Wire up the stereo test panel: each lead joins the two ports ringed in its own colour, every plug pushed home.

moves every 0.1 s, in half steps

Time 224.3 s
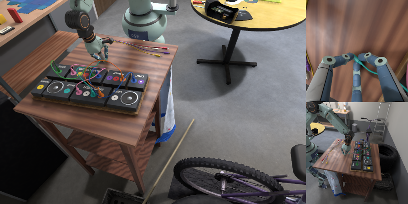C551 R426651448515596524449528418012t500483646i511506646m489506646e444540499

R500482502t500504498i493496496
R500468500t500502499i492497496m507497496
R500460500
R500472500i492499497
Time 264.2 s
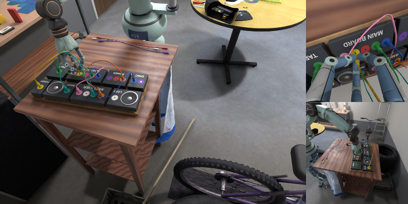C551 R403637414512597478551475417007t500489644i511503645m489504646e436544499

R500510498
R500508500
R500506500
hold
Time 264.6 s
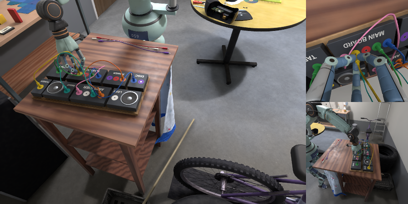C551 R403638414512597478551475418006t500489644i510503645m489504646e436545498

hold
hold
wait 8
R500504500
R500510500
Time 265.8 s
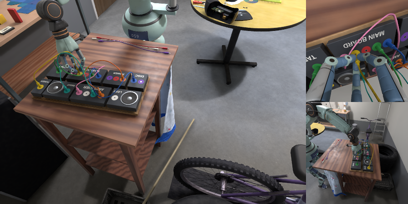C551 R403638414512597478551475418006t500489644i510503645m489504646e436545498

R500514500500500502500
hold
hold
R502504500
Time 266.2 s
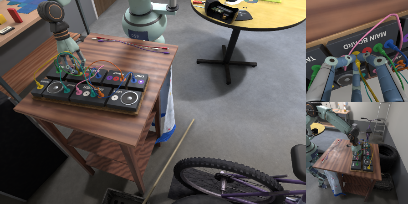C551 R403640414511597478551475418006t500489644i510503645m489504646e436545498

hold
R500504500
hold
hold
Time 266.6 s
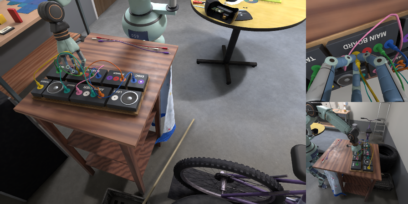C551 R403640414511597478551475418006t500489644i510503645m489504646e436545498

hold
R500508500t500507497i485495492m516493491
R500514500500500498500t500513493i478491486m523489485
R500516500i477490485m524489484
R500518500
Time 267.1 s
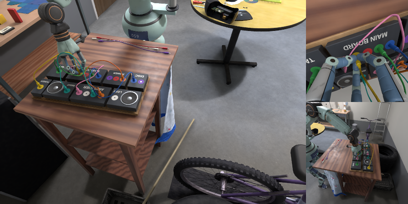C551 R403641414512597478551475418004t500492643i510502645m489504646e436545498

Rt500511494
R502512500500500500500
hold
hold
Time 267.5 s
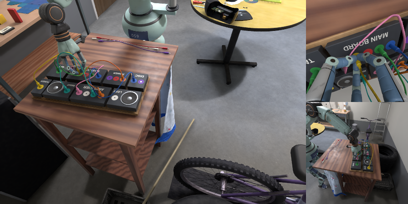C551 R403641414511597477551475418004t500492643i510502645m489504646e436545498

R500506500
R500500500t500506497i484495490m517492489
R500498500t500497501i496501498m505499497
R500498500t500491503i505507501m496504500
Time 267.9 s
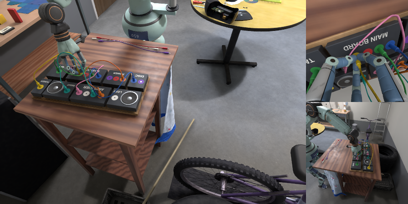C551 R403641414511597478551475418005t500491643i510502645m489504646e436545498

R500494500502500498500t500490504i506507502m495505501
R502492498t500491503i506507502m496505501
R502490496502500498500t500494502i503503501
R500490496502500498500t500496501m499501500
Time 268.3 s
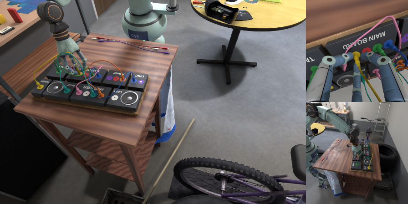C551 R404639414512597479551475417022t500480647i516510647m484509647e436546497

R500494498i499500500
hold
Rt500501500
Rt500502500
Rt500507499i496497500m504498500
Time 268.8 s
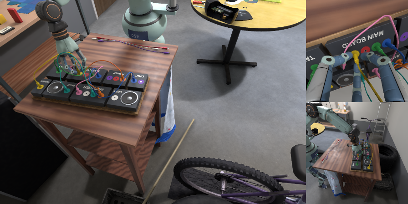C551 R404639414513597479551476417022t500479648i516509647m484510646e436546497

R498498500t500507499
R498496502500498502500t500507499i495497500m504497500
Rt500505500i495497500m504497500
Rt500505500i495497500m504497500
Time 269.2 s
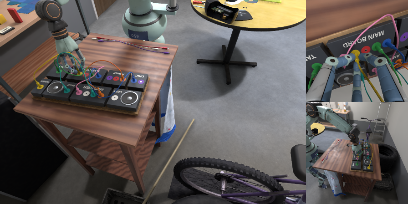C551 R404638414512597479551476418010t500487647i511507647m488507647e436545498

Rt500500499i499499499m504498500
R498502502t500505497i493496496m506497497
R498506502t500513494i484491490m515492491
R500508500t500518491i478487485m520488486
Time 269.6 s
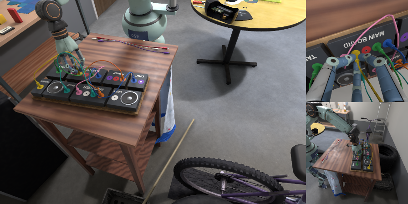C551 R403638414512597479551476418007t500488646i510506647m490506647e436545498

Rt500515493i481489488m517490489
R500506500t500516492i479487486m519488487
Rt500517490i477486484m521487484
Rt500518490i476486483m522486484
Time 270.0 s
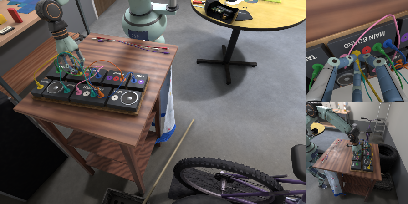C551 R403638414512597479551476418005t500490646i509506647m490506647e436545498

hold
R500512498
R500516498502502498500
R502520500
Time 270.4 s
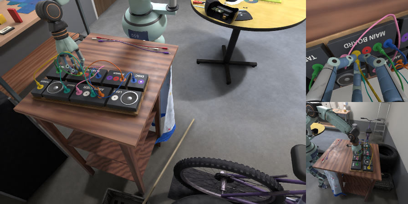C551 R403639414512597479551476417005t500491646i509506647m491506646e435546497

R502524498
R502524498
hold
hold
